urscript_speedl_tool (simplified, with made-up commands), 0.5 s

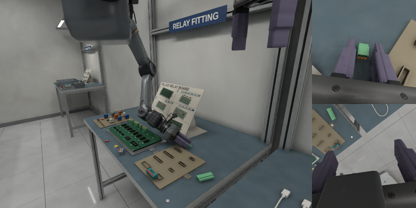R 194 -19 339, 0 100 0, 13 0 -99, 94. L 143 429 747, 78 50 -37, -42 0 -91, 28. Base. Camera 443, -1 28 96, 100 4 0

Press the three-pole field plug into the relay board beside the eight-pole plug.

right: speedl(in_tool([0.000, 0.000, 0.000, 0.00, 0.00, 0.00]), a=5)
right: rq_move(0)
left: speedl(in_tool([0.005, 0.000, -0.003, 0.00, 0.00, 0.00]), a=5)
left: rq_move(255)
set_base([0.000, 0.000, 0.000])
